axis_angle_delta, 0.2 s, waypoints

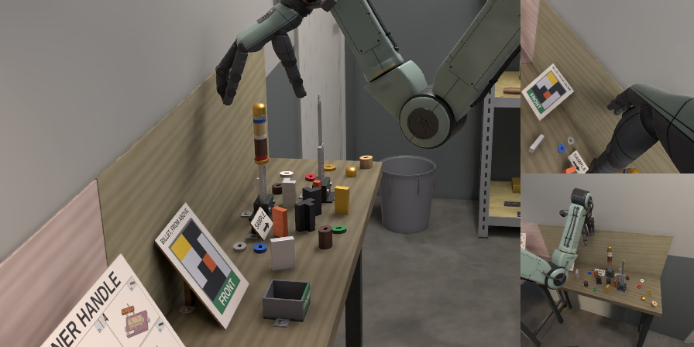R 536 -260 312, 0 0 -100, 100 0 0, 115, tips 19 -13 148, 27 125 149, 5 126 150, -16 126 145. Camera 732 1297 748, -11 -93 -36, -99 13 -5

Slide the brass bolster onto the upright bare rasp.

position: 0.0 0.0 0.0; gripper: 9.8; index: -0.5 0.0 0.0; middle: 0.1 -5.1 -1.6; ring: 0.0 -3.8 -0.3
